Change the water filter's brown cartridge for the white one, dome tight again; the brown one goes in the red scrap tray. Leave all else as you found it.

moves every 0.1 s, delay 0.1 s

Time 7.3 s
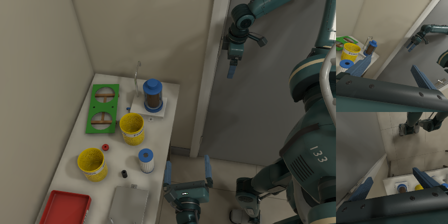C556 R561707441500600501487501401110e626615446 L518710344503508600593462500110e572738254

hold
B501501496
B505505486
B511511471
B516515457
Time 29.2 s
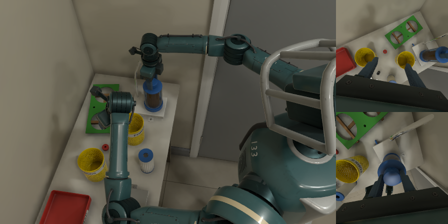C556 R488741444503600500537499593043e560679431 L454720385472591532576500565074e472703302

R499500501500526501500
R500500499500545501500
R500500499500553500500e501498501
R500500500500554499500
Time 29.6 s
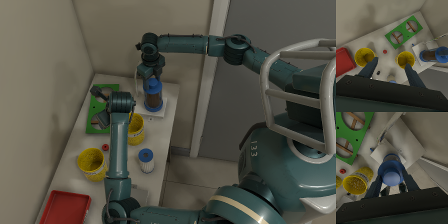C556 R488741444502600499587499550054e561679431 L454720385472591532576500565074e472704302

R500500500500554499500
R500500499500554500500
R500500500501554500500e501498501
R500500500501554499500
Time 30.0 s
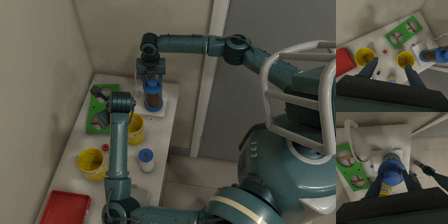C556 R488741444502600499598498481054e561679431 L454720385472591532576500565074e472704302

R500499500500555499500
R500500500500554499500
R500500500501554499500e498499498
R500500500501554500500
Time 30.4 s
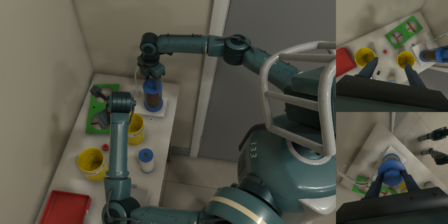C556 R488740444502600500543499410054e560679431 L454720385472591532576500565074e472704302

R500500500501554500500
R500501500500554500500e501500501
R499500500500554500500
R500500500500554499500
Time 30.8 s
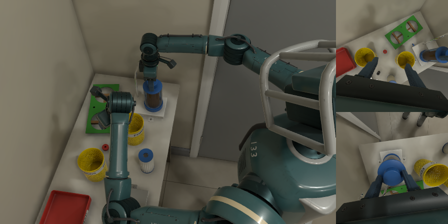C556 R488741444502600499473500404054e561679431 L454720385472591532576500565074e472704302

R500500500500554499500
R500500500501555500500e501498501
R500500500501555500500
R500500500500554500500
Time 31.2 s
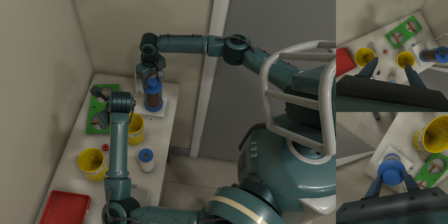C556 R488741444502600500411501454054e561679431 L454720385472591532576500565074e472704302

R500500500500554499500
R500500500500551499460e500499499
R500500499500533500460
R501500500500511500460
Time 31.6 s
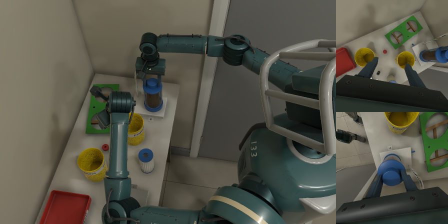C556 R488741444502600499402502521043e561679431 L454720385472591532576500565074e472703302

R500500500500481500460
R499500500500457501490
R500500500500447501490
R500500500499445501490e501497501
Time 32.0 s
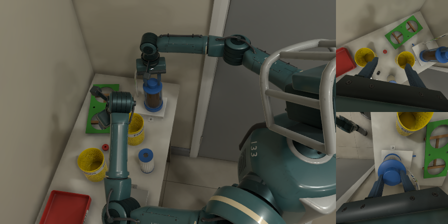C556 R488741444502600499404502471042e561680431 L454720385472591532576500565074e472703302

R500500500499444501500
R500500500499445501500
R500500500499445501500
R500500500498445501500
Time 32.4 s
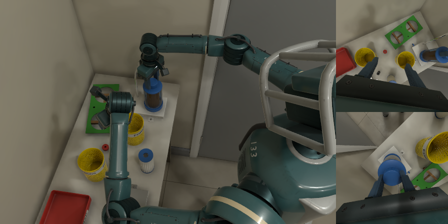C556 R488741444503600500458501409042e561679431 L454720385472591532576500565074e472704302

R500500500498445501500e499498501
R500499500498445500500
R500499500498445500500
R500499500498445500500
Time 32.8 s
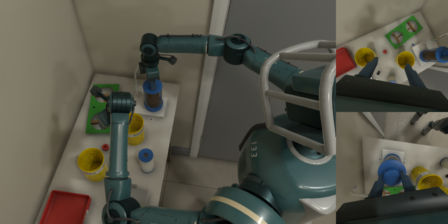C556 R488740444502600501538500408042e561679431 L454720385472591532576500565074e472704302

R500498500498445500500
R500498500498445500500e500497500
R500498501498444500500
R500497501499445499500
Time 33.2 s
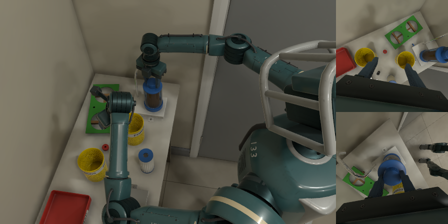C556 R488740444501600499597499477042e561679432 L454720385472591532576500565074e472704302

R500497501499446500500
R500497501499445500500e499496499
R500496501500445500500
R499496501500445501500
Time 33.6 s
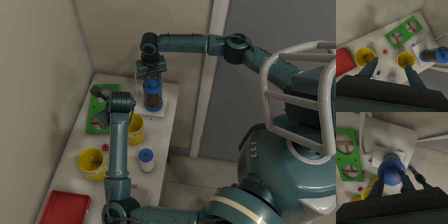C556 R488740444502600499588499547042e561678431 L454720385472591532576500565074e472704302

R499496501500445501500
R499495500499449501500
R500498499500468500500
R500500500500488500500
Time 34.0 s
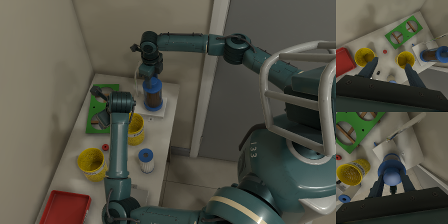C556 R488739444502600499538500592042e561679431 L454720385472591532576500565074e472704302

hold
hold
R500491499e502491501
R500482499
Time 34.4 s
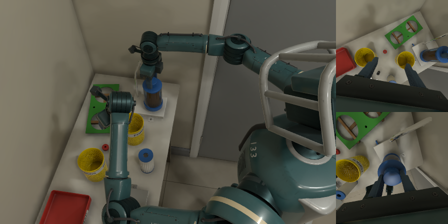C556 R488738444502600499536500593042e561677431 L454720385472591532576500565074e472704302

R500473500
R501467500
R501458500
R501452500 L502500501
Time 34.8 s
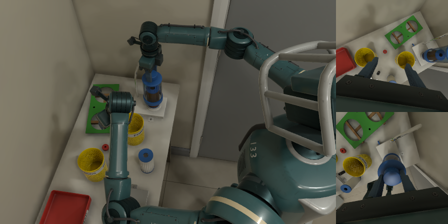C556 R488721444502600499536500593042e561670432 L454720386472591532576500565074e472704302

R500450500 L509503509501502500500
R499450500 L519507519501505501500
R495450500501501503500e496473491 L528510528501508501500
R491451501503503506500e497473491 L534511534502510501500
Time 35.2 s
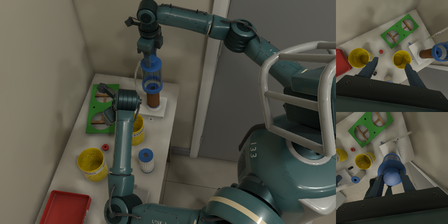C556 R487701444500600499537501593042e559660429 L462723393474590535580500560074e474705307

R484458501504505510500e498479492 L536512537503510502500
R478465501504507513500e499483492 L537513537503510502500
R475468502505507515500 L537513537502511501500
R475469502505507515500 L536512536502511501500
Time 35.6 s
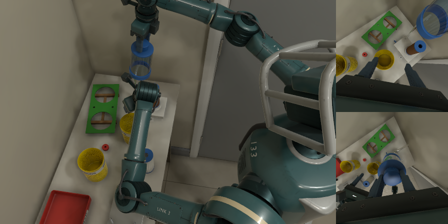C556 R478685445482598507545502589042e559651425 L478728409478588542589500546074e480707318

R475468502505507515500 L536511536503510501500
R475469501505507515500 L534511533503509501500
R477470501505507515500 L526508526502507501500
R479472502504506514500 L518505518501505501500
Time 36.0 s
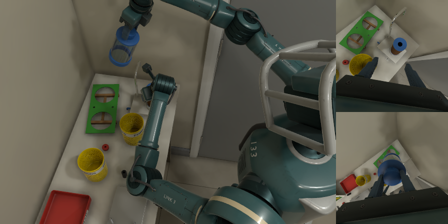C556 R468672446462591517554506584042e558647422 L492733423483586547594500534074e487708328

R483477502504505511500 L510503509501503500500
R488485501503503508500
R493492500 L500500500
R498497500500501501500 Le503503500
